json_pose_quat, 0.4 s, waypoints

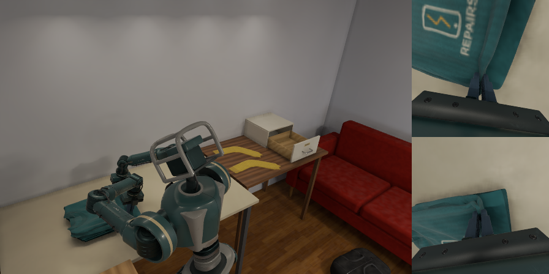R 638 -149 856, 17 13 -98, -43 -88 -19, 6. L 463 -61 856, 18 12 -98, -42 -89 -19, 7. Base. Camera -463 753 1944, 44 -77 -46, -85 -52 5
{"right": {"position": [0.638, -0.149, 0.856], "rotation": [0.083, -0.968, 0.228, -0.068], "gripper": 0.006}, "left": {"position": [0.463, -0.061, 0.856], "rotation": [0.081, -0.969, 0.221, -0.072], "gripper": 0.007}, "base": [0.000, 0.000, 0.000]}

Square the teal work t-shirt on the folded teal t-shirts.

{"right": {"position": [0.635, -0.155, 0.860], "rotation": [0.082, -0.968, 0.228, -0.068]}, "left": {"position": [0.458, -0.068, 0.862], "rotation": [0.080, -0.969, 0.221, -0.072], "gripper": 0.005}}
